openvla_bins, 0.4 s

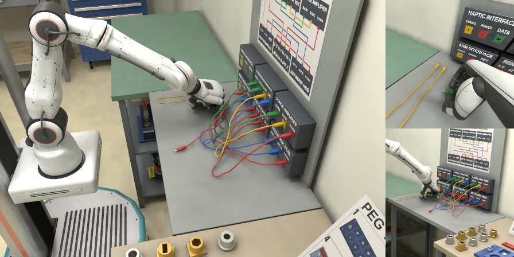R 49 -94 1359, -9 50 86, 94 -23 24, 7, tips 24 46 154, 25 88 157, 9 61 105, -14 57 94, -30 55 85. Base. Camera 775, -3 -78 -62

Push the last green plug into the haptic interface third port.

129 129 128 129 123 125 13 128 128 128 128 128 128 128 128 128 128 128 128 128 128 128 128 128 128
